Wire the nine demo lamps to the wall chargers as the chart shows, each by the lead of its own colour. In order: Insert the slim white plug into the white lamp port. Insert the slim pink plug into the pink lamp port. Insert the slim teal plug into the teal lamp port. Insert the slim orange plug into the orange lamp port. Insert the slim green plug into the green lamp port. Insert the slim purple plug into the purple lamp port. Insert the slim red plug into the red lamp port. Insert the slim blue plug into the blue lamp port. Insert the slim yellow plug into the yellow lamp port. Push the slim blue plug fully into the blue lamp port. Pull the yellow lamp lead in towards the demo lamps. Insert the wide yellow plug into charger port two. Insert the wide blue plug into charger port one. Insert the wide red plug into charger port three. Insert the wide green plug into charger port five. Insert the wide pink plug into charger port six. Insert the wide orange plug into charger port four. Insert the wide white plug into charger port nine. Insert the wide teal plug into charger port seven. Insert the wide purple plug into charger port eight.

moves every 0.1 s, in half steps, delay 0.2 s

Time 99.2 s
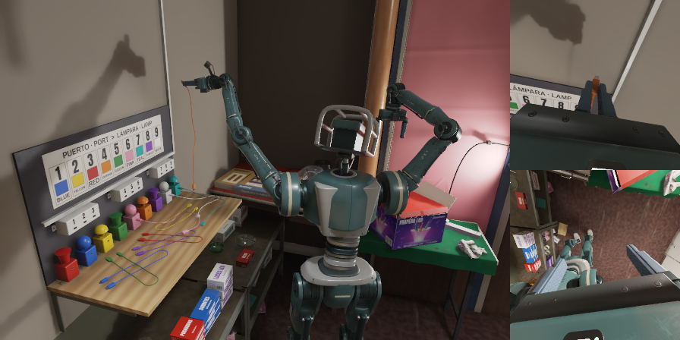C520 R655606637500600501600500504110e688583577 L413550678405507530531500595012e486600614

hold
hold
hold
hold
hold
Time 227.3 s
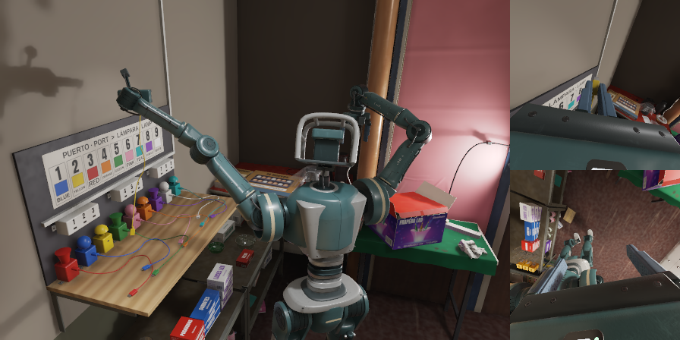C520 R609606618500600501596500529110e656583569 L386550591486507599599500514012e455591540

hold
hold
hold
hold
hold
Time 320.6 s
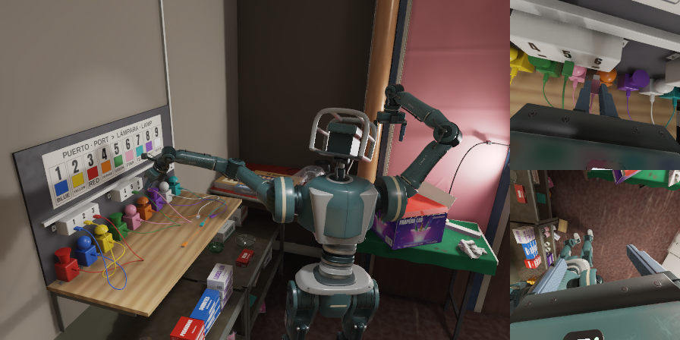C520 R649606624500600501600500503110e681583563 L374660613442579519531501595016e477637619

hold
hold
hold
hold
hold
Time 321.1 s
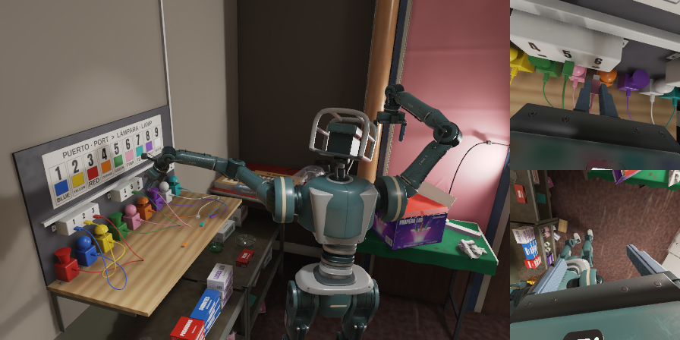C520 R649606624500600501600500503110e681583563 L374660613442579518531501595016e477637619

hold
L492496497
L485494495
L486496497
L490498501
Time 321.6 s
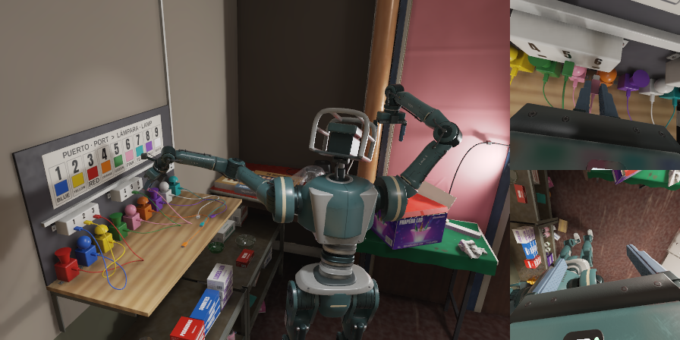C520 R649606624500600501600500503110e681583563 L374659613442579518531501595016e477637618

L493500504
L493502501
L493502501
L491502503
L489504503
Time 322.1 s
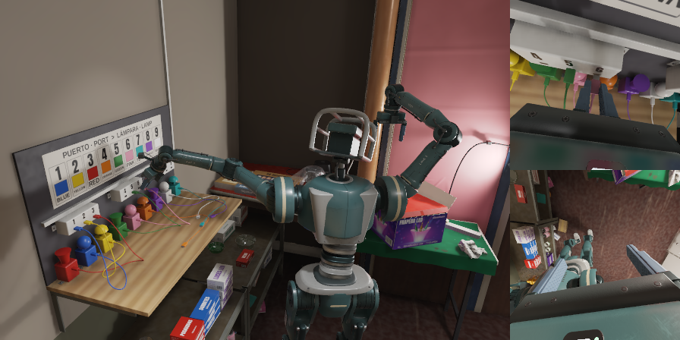C520 R649606624500600501600500503110e681583563 L371659613442579518531501595016e474637616

L484504504
L480506505
L477508508
L476508507
L479510507
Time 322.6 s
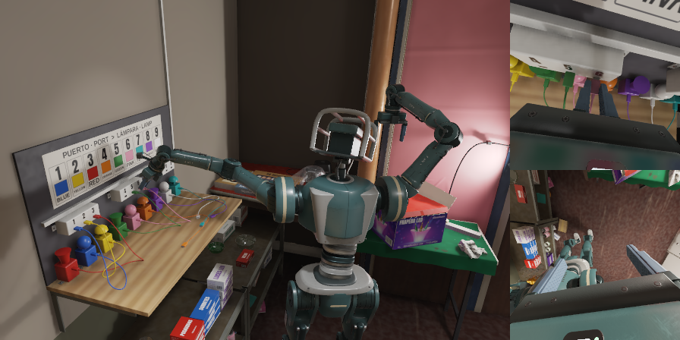C520 R649606623500600501600500503110e681583563 L369659613443580518531501595016e472637614

hold
hold
hold
hold
L491506503
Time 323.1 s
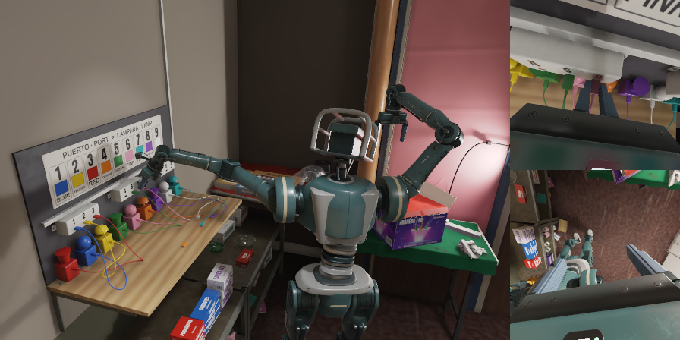C520 R650606623500600501600500503110e681583563 L368659613443580518531500595016e471636613

L501502499
L504502499
hold
hold
hold
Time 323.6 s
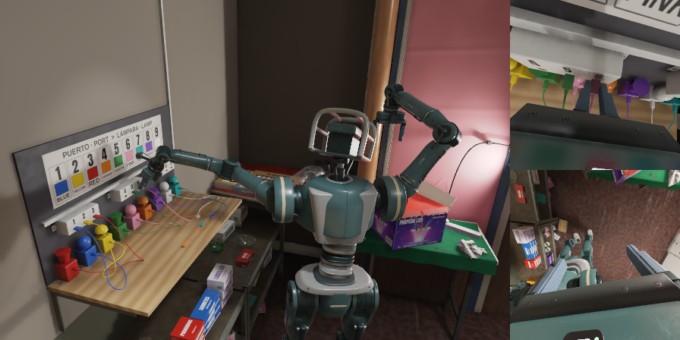C520 R648606624500600501600500503110e681583563 L368659613441579519531501595016e472637615

L503500497499500499514
hold
hold
hold
hold
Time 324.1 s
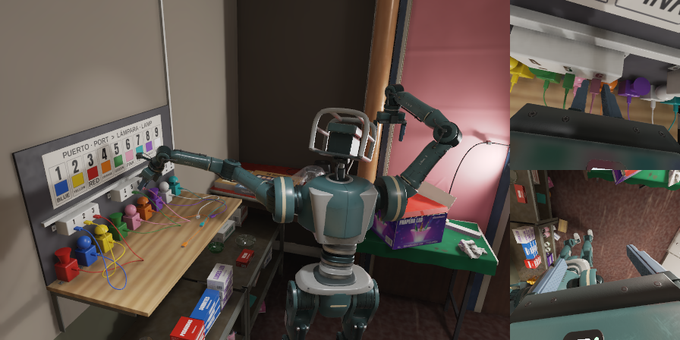C520 R649606624500600501600500503110e681583563 L369659613442579518531501595029e473637615

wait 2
L517480495
L534462487500496500500e524476516
L544466477501484499500
L544486468501474499500
L542504465499468499500
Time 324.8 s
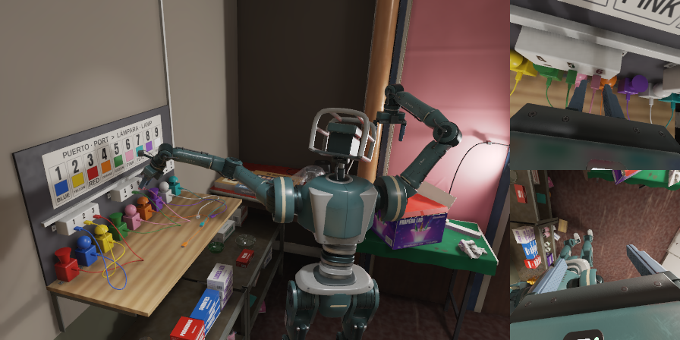C520 R648606624500600501600500503110e681583563 L372655612442579517530501595030e475635617

L539514463499464499500
L538518461499462499500
L538518461499462499500
L539518463500462497500
L537518464500462497500
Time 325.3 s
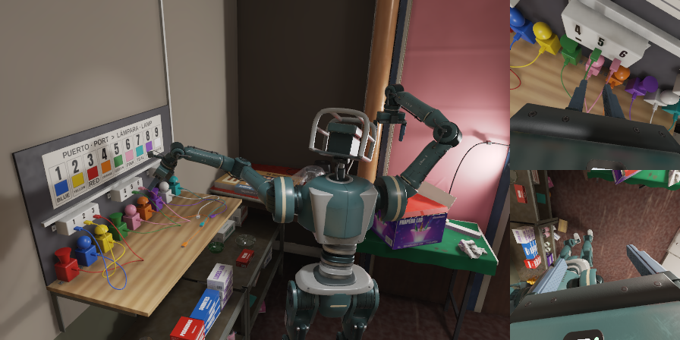C520 R648606624500600501600500503110e681583563 L384655602439580500501500600030e484639623

L539516463499464499500
L540516464499464499500
L540518464500462497500
L539518463501462499500
L539516463501464499500
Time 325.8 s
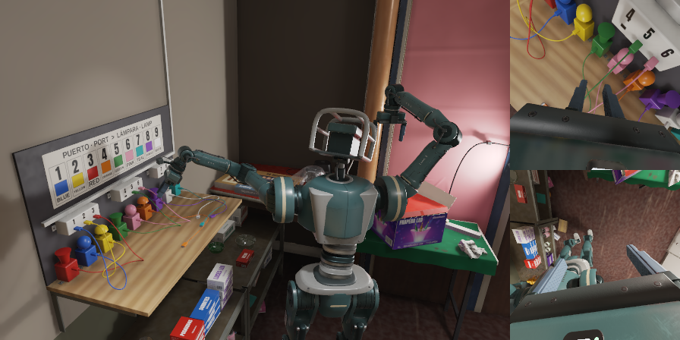C520 R649606624500600501600500503110e681583563 L395660592444580480467500594030e490647627

L542516465500464497500
L542518465499462499500
L540518464500462500500
L540518464501464499500
L543516464500464497500e507510502
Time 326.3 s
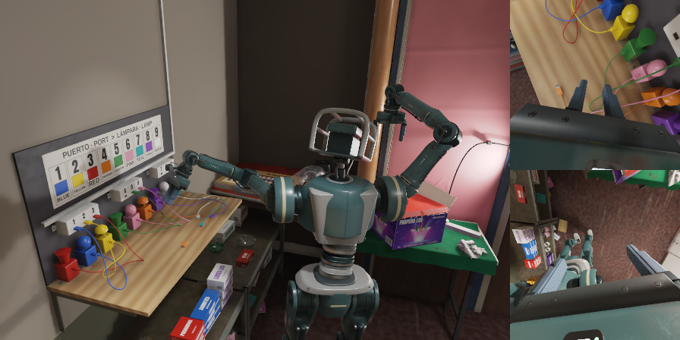C520 R649606624500600501600500503110e681583563 L406664583455581463436500577030e494654628

L543516467500462497500
L543518467501462499500
L542524465501464499500
L540534467500466500500
L532558475500472500500
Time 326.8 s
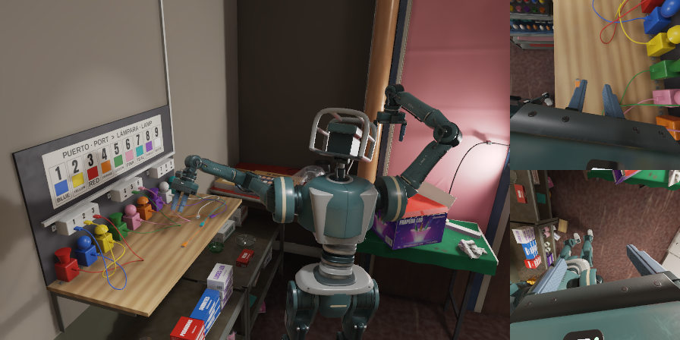C520 R649606624500600501600500503110e681583563 L417669574471582451414500551030e495658628

L520576483500482500500
L510566493
L503544497500496500500
L501522499
L500508500501500499500
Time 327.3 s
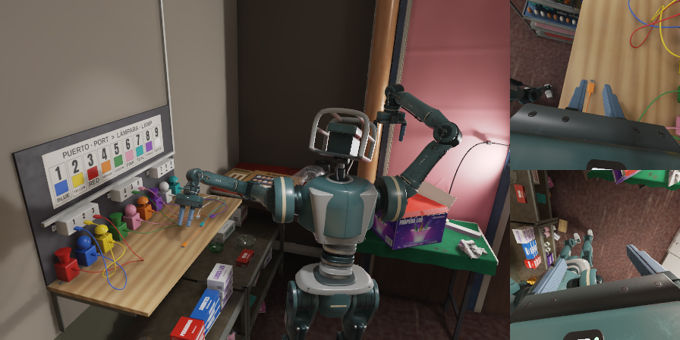C520 R648606624500600501600500503110e681583563 L424684568481582446405499532030e498668627

hold
hold
hold
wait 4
L500526500497502500500
L499552499494502500500
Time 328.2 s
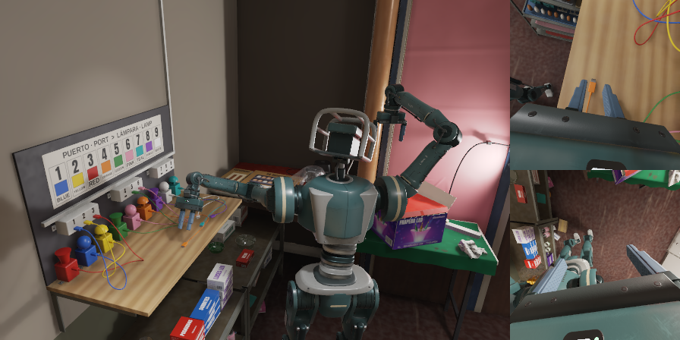C520 R649606624500600501600500503110e681583563 L424687568482582446405500531030e498670626

L499562499493502501500
L499560499494502503500
L500550497
L499536496
L499520499
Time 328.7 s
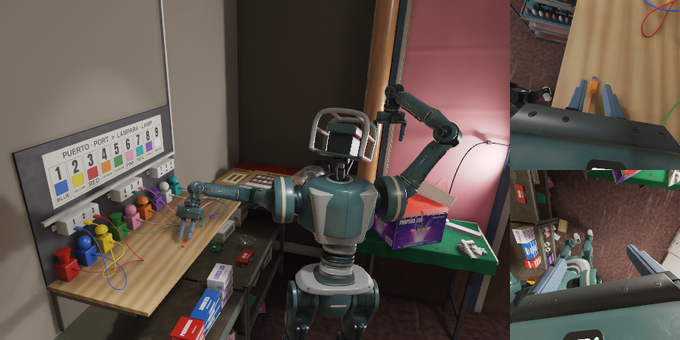C520 R648606624500600501600500503110e681583563 L424699568481580443405500532030e502678625

hold
hold
L500500500500500500470
hold
hold
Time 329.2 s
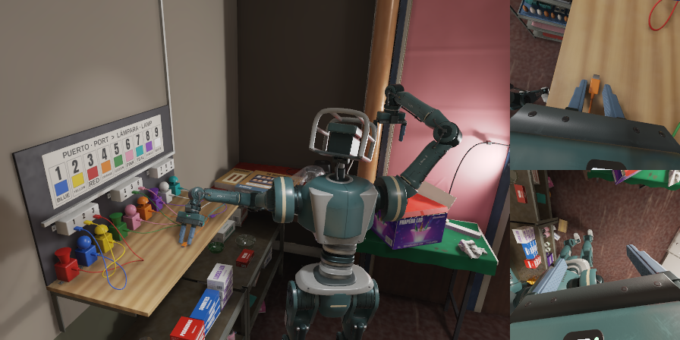C520 R649606624500600501600500503110e681583563 L424704567480580443405500533030e503680624

hold
hold
hold
L501470499500502500500
L501440499500504500500
L509422497500514500500
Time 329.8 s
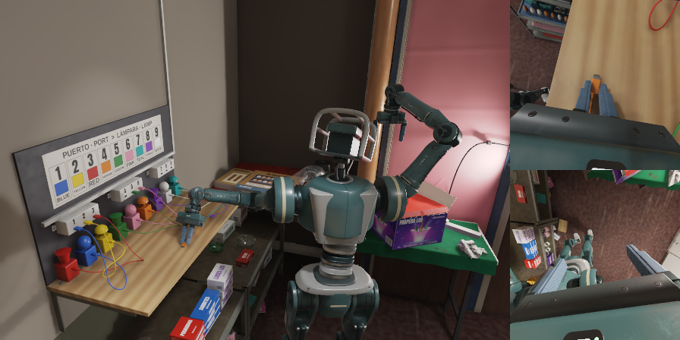C520 R649606624500600501600500503110e681583563 L424704567480580443405500532016e503680624

L513414496500524500500
L509420497500532500500
L500436500500536500500
L490456504500536500500e503464511
L483472508500536500500
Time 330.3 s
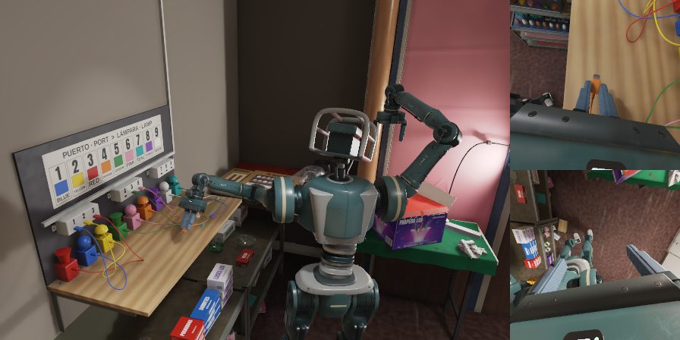C520 R649606624500600501600500503110e681583563 L426684566471580447412500548016e503672627

L474486511500538500500
L470492512500538500500
L469494514500536500500
L467494515501536501500
L464490515501538501500
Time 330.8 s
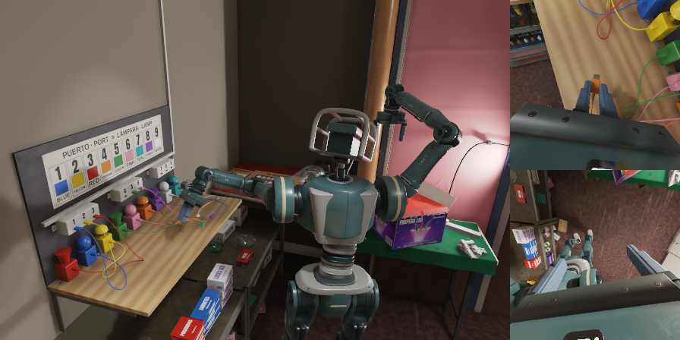C520 R649606624500600501600500503110e681583563 L421677568455580460434501575016e503664629

L460484516500538500500
L457480519500536500500
L456476520500536500500
L451472522501538499500
L449468522501538499500
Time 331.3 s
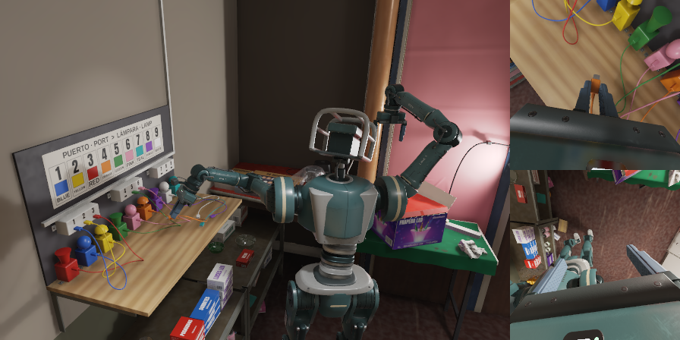C520 R649606624500600501600500503110e681583563 L411674573444580477463501593016e496658628

L446466522501538501500
L446466524501536501500
L440468527500536500500
L432468530500536500500
L422470531501536501500
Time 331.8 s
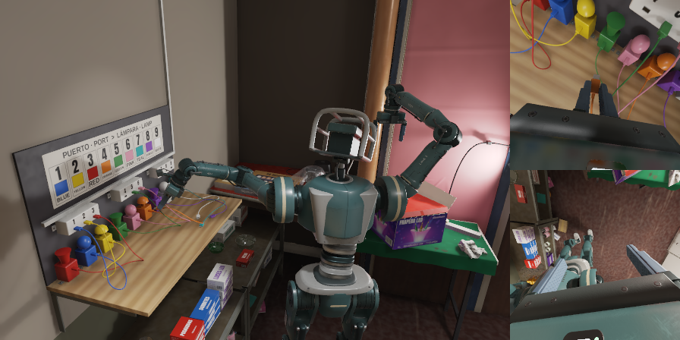C520 R649606624500600501600500503110e681583563 L397665578441580498497500600016e485648624

L416472531501532501500
L420482530501524501500
L432492527501516501500
L447502520500508503500
L464508512
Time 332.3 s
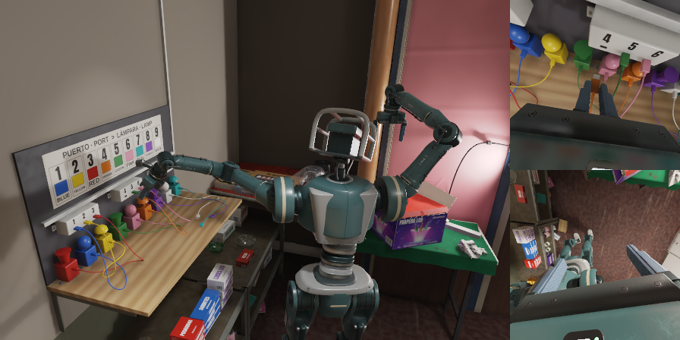C520 R648606623500600501600500503110e681583563 L376658586443581516527500596016e470639613

L481506507
L494502503
hold
hold
hold
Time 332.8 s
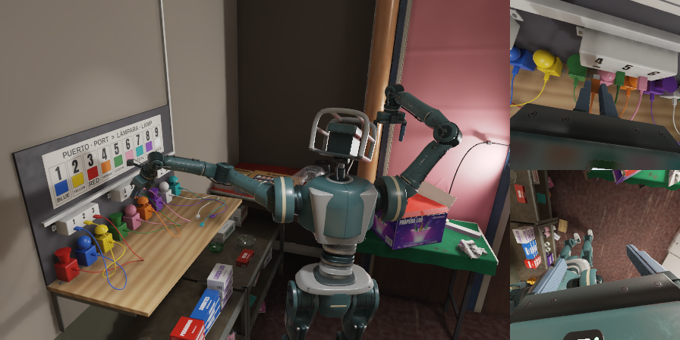C520 R649606624500600501600500503110e681583563 L368659589443580518530501595016e465639608

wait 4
L489498500
L479496501
L480498500
L487500501
L491502503
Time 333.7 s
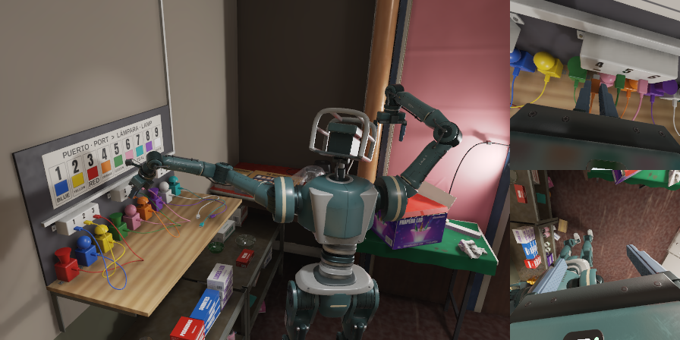C520 R649606624500600501600500503110e681583563 L365659589443580517530501595016e464638606

L493502504
L490504504
L486504505
L481506507
L479508507
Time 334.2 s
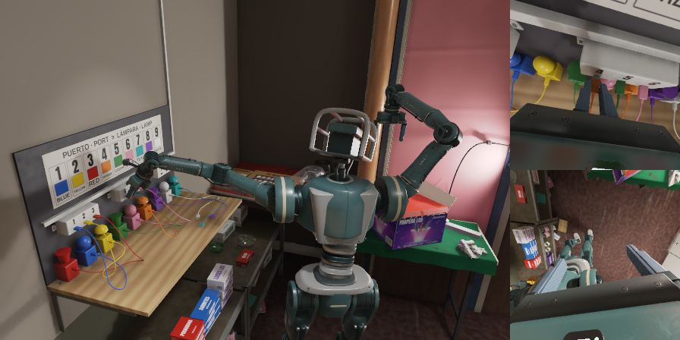C520 R649606623500600501600500503110e681583563 L363659590443580517530501595016e462638604

L476508507
L479510507
hold
hold
hold
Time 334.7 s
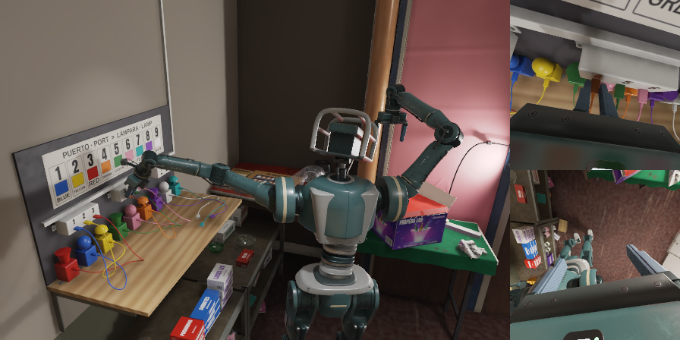C520 R650606623500600501600500503110e681583563 L361659590444581517530500595016e460638602

L491506503
L501502499
L504500499
hold
hold
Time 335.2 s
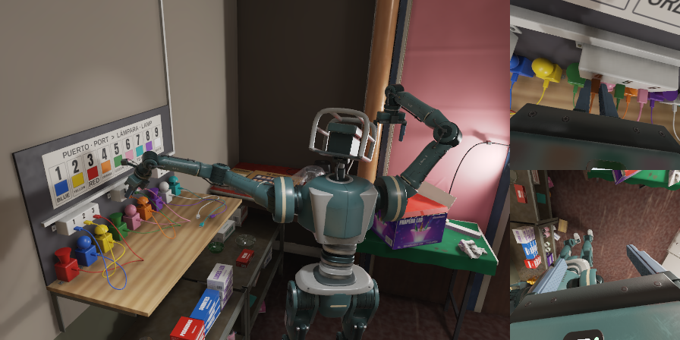C520 R648606624500600501600500503110e681583563 L361659590443580518530500595016e461638603

hold
L501500499500500497514
hold
hold
hold
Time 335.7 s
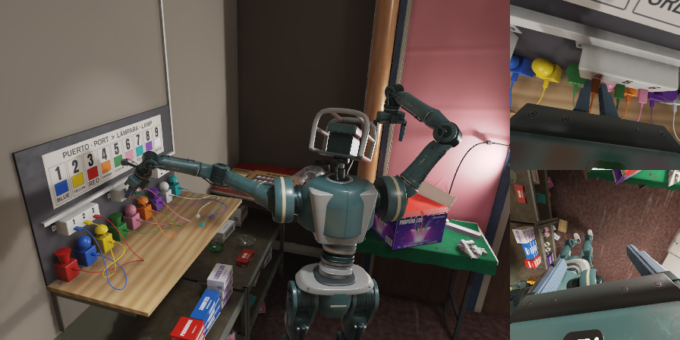C520 R648606624500600501600500503110e681583563 L362659590443580518530500595020e461638603

L501500501
hold
hold
hold
L510484496
L523470492
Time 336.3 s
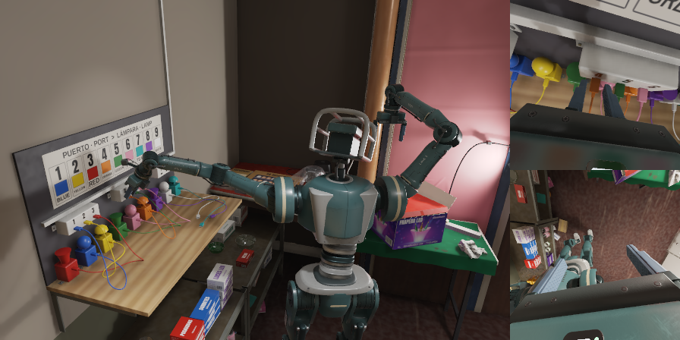C520 R649606624500600501600500503110e681583563 L362659590443581518530500595030e461638603

L536462488e521480519
L544466485
L547478485
L541492488
L524500493
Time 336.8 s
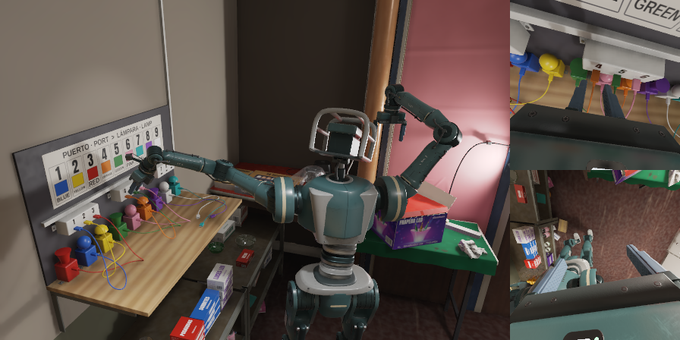C520 R649606624500600501600500503110e681583563 L369652588443580518530500595030e465635607

L507502496
hold
L500500500500500500500
hold
hold
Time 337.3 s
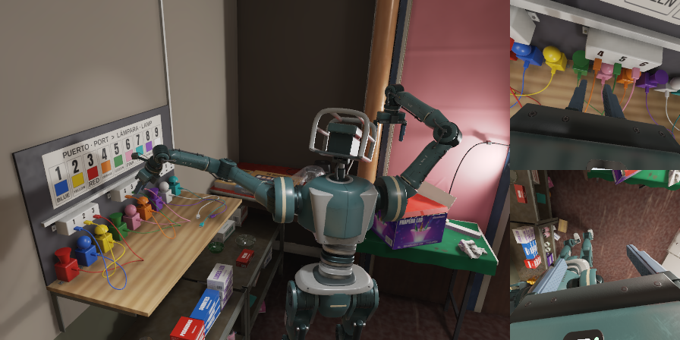C520 R648606624500600501600500503110e681583563 L375651586443581518530500595030e468635610

B506495500
B516488500
B526479500
B533473500
B537470500
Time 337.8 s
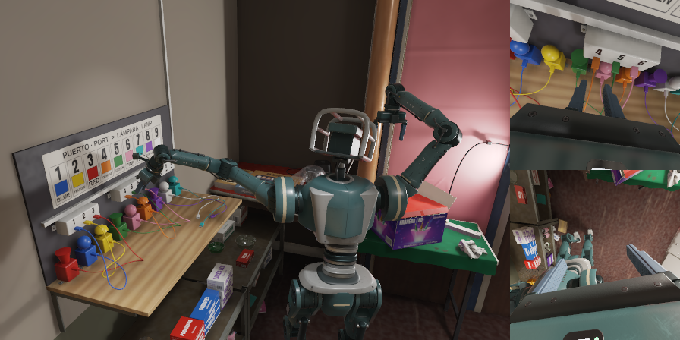C520 R650605625500600502600500503110e683583566 L376651588444581518530500595030e470635613

B535472500
L499502499 B530476500
B521483500
B511492500
B507496500
